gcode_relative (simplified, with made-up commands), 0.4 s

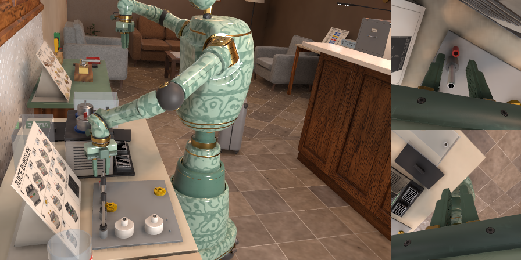R 359 -383 431, 0 1 -100, -57 -82 0, 14. L 497 283 70, 0 0 -100, -97 -26 0, 34. Base. Camera 528 1486 762, -28 -88 -38, -96 26 10

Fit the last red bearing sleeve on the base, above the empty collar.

T2 G91 G1 X-0.2 Y-0.8 Z-22.5
